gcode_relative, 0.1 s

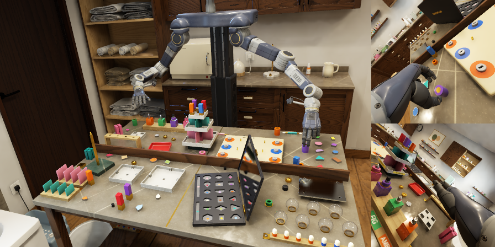R 522 -237 133, 36 30 -88, 68 57 47, 30, tips 55 104 75, 27 143 97, 4 153 102, -18 143 101, -40 123 85. L 457 679 60, 4 1 -100, -98 -17 -4, 46, tips 15 -16 125, 24 -78 126, 6 -78 125, -10 -40 66, -22 -39 59. Base. Camera 1787 873 752, -77 -50 -40, -51 86 -9

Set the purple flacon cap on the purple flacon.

T1 G91 G1 X0.0 Y0.0 Z0.0 A0.0 B0.0 C0.0 S29.7
T2 G91 G1 X-1.0 Y-0.2 Z-6.2 A0.0 B0.0 C0.0 S35.5
T2 M100 (index) 0.0 1.0 0.0
